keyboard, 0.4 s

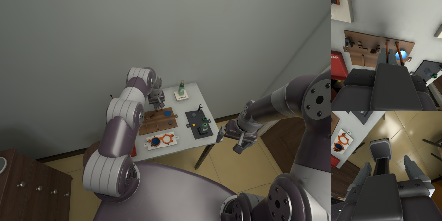R 267 621 254, 0 100 0, 96 0 -29, 94. L -57 855 592, 0 100 1, 97 0 24, 8. Base. Camera 933, 0 84 55, 100 0 0

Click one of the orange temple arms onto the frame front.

L> r14 s1 x8
